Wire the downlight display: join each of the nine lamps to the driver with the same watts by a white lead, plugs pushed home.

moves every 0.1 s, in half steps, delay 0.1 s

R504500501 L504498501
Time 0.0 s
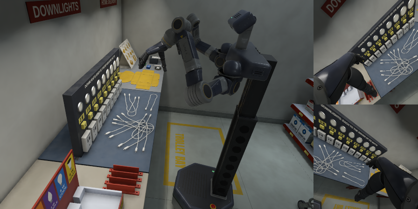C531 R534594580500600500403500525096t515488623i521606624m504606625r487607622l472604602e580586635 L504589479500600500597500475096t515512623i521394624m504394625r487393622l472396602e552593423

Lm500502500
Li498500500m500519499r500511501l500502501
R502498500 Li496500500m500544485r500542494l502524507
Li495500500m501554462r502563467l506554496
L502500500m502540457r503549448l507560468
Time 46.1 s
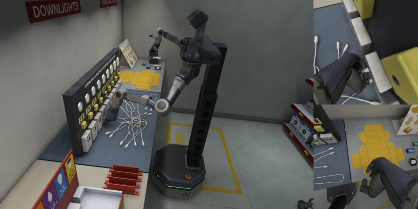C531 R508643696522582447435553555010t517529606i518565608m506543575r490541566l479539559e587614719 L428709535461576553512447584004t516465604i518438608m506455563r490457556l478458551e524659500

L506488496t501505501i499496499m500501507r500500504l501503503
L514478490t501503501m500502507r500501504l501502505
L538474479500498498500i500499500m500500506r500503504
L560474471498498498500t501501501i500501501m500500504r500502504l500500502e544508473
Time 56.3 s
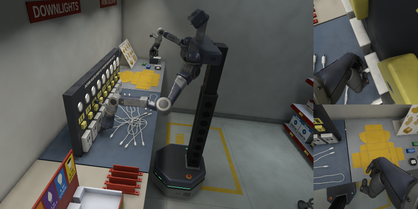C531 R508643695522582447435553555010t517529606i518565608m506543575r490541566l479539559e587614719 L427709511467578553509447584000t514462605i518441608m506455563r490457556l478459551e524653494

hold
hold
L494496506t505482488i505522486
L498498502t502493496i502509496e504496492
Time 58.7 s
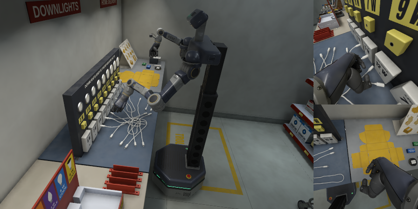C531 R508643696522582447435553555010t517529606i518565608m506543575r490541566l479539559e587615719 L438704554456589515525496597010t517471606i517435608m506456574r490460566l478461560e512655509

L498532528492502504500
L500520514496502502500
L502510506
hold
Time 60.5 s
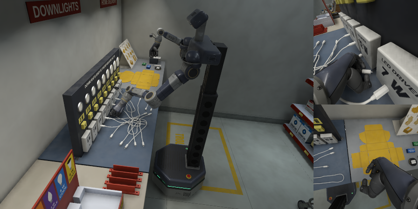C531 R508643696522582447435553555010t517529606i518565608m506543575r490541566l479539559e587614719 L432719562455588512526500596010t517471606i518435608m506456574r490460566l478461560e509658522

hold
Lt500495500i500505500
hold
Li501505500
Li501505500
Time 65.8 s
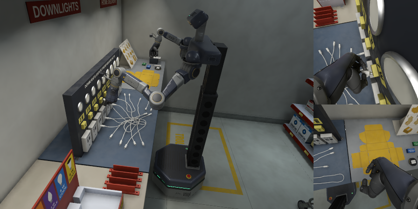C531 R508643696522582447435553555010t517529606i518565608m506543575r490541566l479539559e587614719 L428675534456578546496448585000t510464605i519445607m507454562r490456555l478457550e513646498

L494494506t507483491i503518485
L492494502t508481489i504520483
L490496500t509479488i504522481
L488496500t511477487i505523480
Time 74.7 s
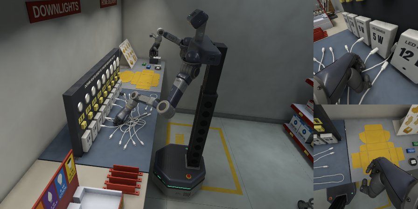C531 R508643696522582447435553555010t517529606i518565608m506543575r490541566l479539559e587614719 L445719538460590519537497593010t517471607i518435607m506457574r490460566l479461560e529661498

hold
hold
hold
Lt500496500i500503501
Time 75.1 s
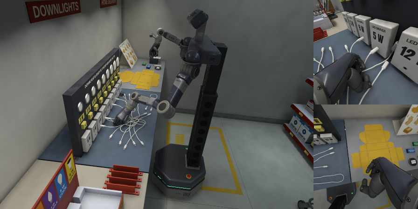C531 R508643696522582447435553555010t517529606i518565608m506543575r490541566l479539559e587614719 L445719538460590518537498593010t517471607i518436607m506457574r490460566l479461560e529661498

Li500504501
Lt500496500i500504501
Li500505500
Lt500498499i500505500
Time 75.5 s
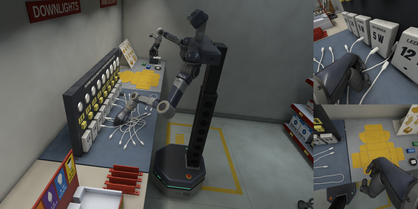C531 R508643696522582447435553555010t517529606i518565608m506543575r490541566l479539559e587614719 L445719538460590518537498593003t517467607i518441608m506457574r490460566l479461560e529661498

Lt500498499i500505500
Lt500497500i500504501
Li501505500
Lt501497500i501505500
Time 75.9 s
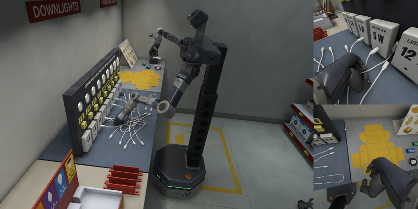C531 R508643696522582447435553555010t517529606i518565608m506543575r490541566l479539559e587614719 L445719537460590518537498593000t517464607i519445608m506457574r490460566l479461560e529661498

Lt501497500i501505499
Lt500497500i500504499
L506498500502500498500t500496500i499500500
L508494500500502496500t500495500
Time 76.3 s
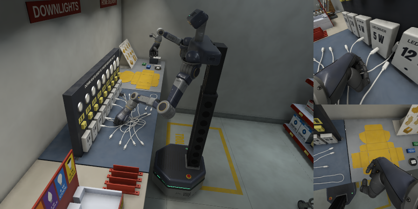C531 R508643696522582447435553555010t517529606i518565608m506543575r490541566l479539559e587614719 L445719537460590519537497593000t517462607i519448608m506457574r490460566l479461560e529661497

L508490498500502496500t500495499
L508488496498500496500t500494499e494488494
L512486490496500494500
L518486488496502494500t501497498i501504498
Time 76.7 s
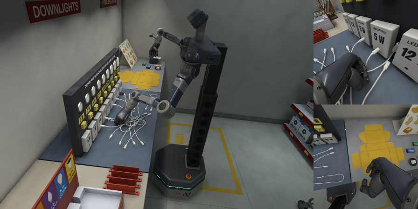C531 R508643696522582447435553555010t517529606i518565608m506543575r490541566l479539559e587614719 L447717537464592517538497593000t517459608i519445609m506457574r490460566l479461560e528659496

L522488484496502496500t502494496i502508496m500500498r500500498l500500498
L522490484494502496500t502491494i502510494m500500497r500500497
L520490486494500496500m500500497l500500497
L516492490496500496500i501510494m500500497r500500497
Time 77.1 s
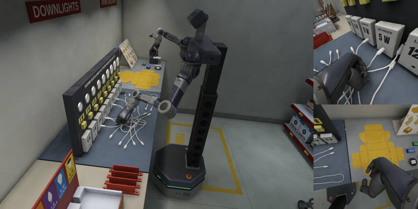C531 R508643696522582447435553555010t517529606i518565608m506543575r490541566l479539559e587614719 L451715534467593514539499592000t517459608i519446609m507457571r491460564l479461557e531658494

L510496492t502490493m500500497r500500497l501500497
Lm500500497
Li497508494m500500497r499500497l501499498
Li496507495m500500497l500500498
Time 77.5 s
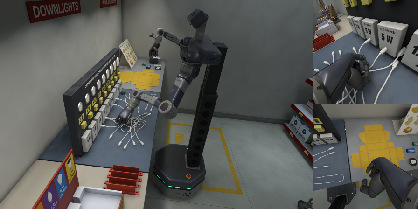C531 R508643696522582447435553555010t517529606i518565608m506543575r490541566l479539559e587614719 L453714533468594513539500592000t521460608i525448609m507457568r490460560l479460554e531658493

Lm500500497r500499497l500500498
Lm500500497l500500498
Li501509494m500499498r500499498
Lm500499498r499499499l500499499
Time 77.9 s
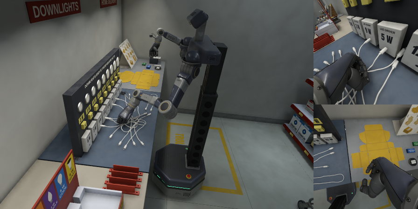C531 R508643696522582447435553555010t517529606i518565608m506543575r490541566l479539559e587614719 L452714533468594513539500592000t517460608i519447609m507456564r490459557l479460552e531658493

Lm500499499r499499499
Lr500499499l500499499
L504496506500506502500r500499499l500499499
L504492514502514508500r500498499
L504488520506518512500l500499500e514492482
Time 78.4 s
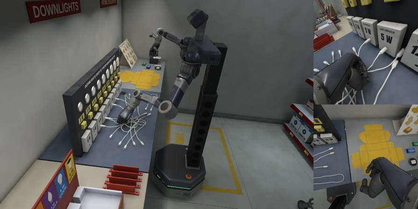C531 R508643696522582447435553555010t517529606i518565608m506543575r490541566l479539559e587614719 L453714534468594515542500591000t517460608i519447609m507455563r490458556l478459551e532658492

L506486524508522514500
L506484526510524514500
L506486526510526514500
L508486524510524512500
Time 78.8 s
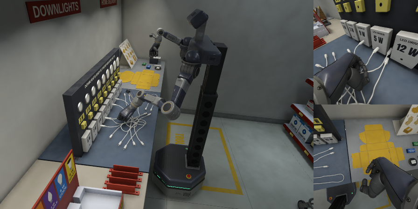C531 R508643696522582447435553555010t517529606i518565608m506543575r490541566l479539559e587614719 L453711540462589526556500583000t517460608i519447609m507455563r490457556l478458551e537656488

L512488520508522510500
L518492510506520506500
L524496502502516502500e518480478
L526498498500514500500e516478478
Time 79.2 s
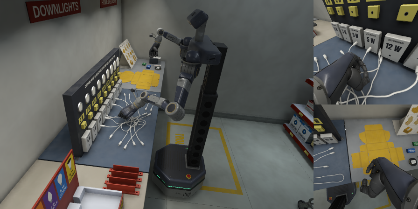C531 R508643696522582447435553555010t517529606i518565608m506543575r490541566l479539559e587614719 L456709544462585536569500573000t517460608i519447609m507455563r490457556l478458551e542653483

L528500496500514500500e520480478
L526500494500512500500
L522500496500510500500
L516500498
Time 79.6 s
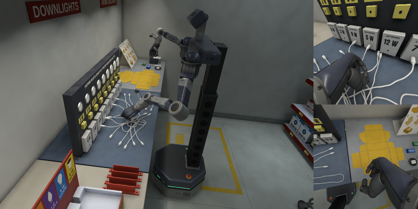C531 R508643696522582447435553555010t517529606i518565608m506543575r490541566l479539559e587614719 L461709543465585540575500566000t517460608i519447609m507455563r490457556l478458551e547650479

hold
L502498498500502500500
L502498500
hold
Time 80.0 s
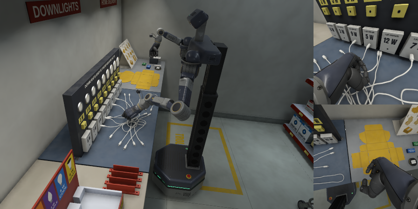C531 R508643696522582447435553555010t517529606i518565608m506543575r490541566l479539559e587614719 L463709543466585540577500564000t517460608i519447609m507455563r490457556l478458551e547649479

hold
hold
L500502488498490496500
L496506478494480494500
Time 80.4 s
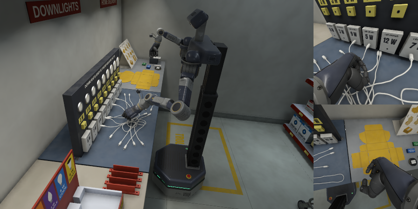C531 R508643696522582447435553555010t517529606i518565608m506543575r490541566l479539559e587614719 L463709543466585540576500565000t517460608i519447609m507455563r490457556l478458551e547650479

L494508472490474490500
L497510466488470488500e472516520
L497510464488468488500e470516522
L497508466490468488500e472518524
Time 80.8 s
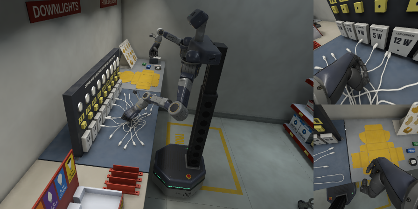C531 R508643696522582447435553555010t517529606i518565608m506543575r490541566l479539559e587614719 L462711536466590527562500579000t517460608i519447609m507455563r490457556l478458551e542653483

L504508470492472488500e480514520
L512506474494478490500e490508512
L520502480496486494500
L528498482498492496500
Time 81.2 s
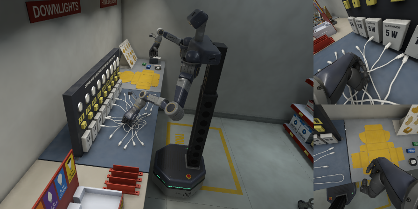C531 R508643696522582447435553555010t517529606i518565608m506543575r490541566l479539559e587614719 L463713530470594516546500589000t517460608i519447609m507455563r490457556l478458551e540655486

L532498485
L532498487500498500500
L530498486498496498500
L530498484498496498500
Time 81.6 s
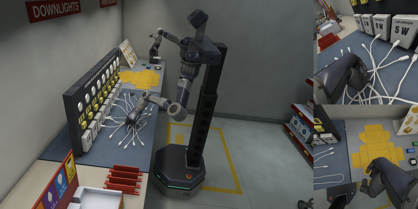C531 R508643696522582447435553555010t517529606i518565608m506543575r490541566l479539559e587614719 L469713527470594514543500590000t517460608i519447609m507455563r490457556l478458551e545655484

L532498485500496498500e518492488
L532500487500496498500e518490486
L528500488
L522498490500498498500
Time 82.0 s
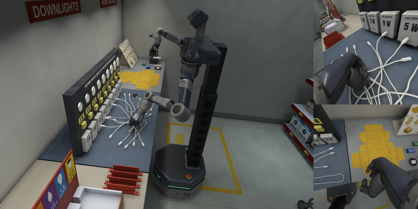C531 R508643696522582447435553555010t517529606i518565608m506543575r490541566l479539559e587614719 L476712524471595513540500592000t517460608i519447609m507455563r490457556l478458551e550654481

L514498494
hold
hold
hold
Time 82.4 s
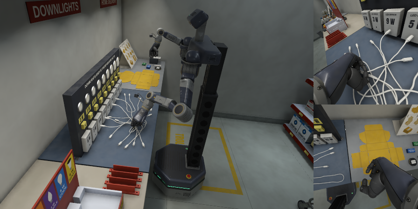C531 R508643696522582447435553555010t517529606i518565608m506543575r490541566l479539559e587614719 L478712523472595512540500592000t517460608i519447609m507455563r490457556l478458551e551653481

hold
Lt501492494i501507495m500500501r500501501
Lt501499497i500500497m500502503r500502503l501502502
Lt500508500i499491499m500501506r500501505l501501505
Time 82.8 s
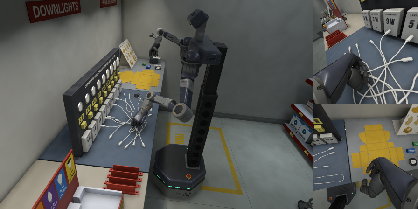C531 R508643696522582447435553555010t517529606i518565608m506543575r490541566l479539559e587614719 L478712523472595512540500592000t517460607i519447609m507455563r490457556l478458551e551653481

Lt501511500i499489500m500500509r500502506l501502505
Lt500511501i498489501r500501504l500501503
Li499494500m500500505r500500502l500500502
Lt500502500r500500502l500500502
